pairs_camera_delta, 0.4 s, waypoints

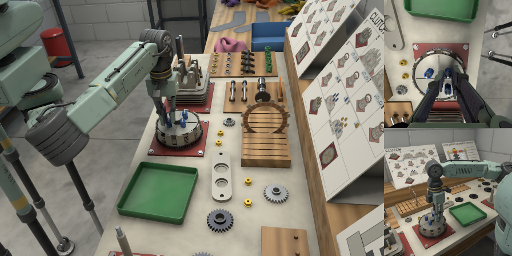R -74 -34 1016, 9 79 61, -99 -2 17, 16. Base. Camera 691, -9 -79 -61

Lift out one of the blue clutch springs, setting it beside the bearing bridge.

position x=-2 y=-33 z=-28 grip=-16 | base forward=+0 left=+0 turn_left=+0.0
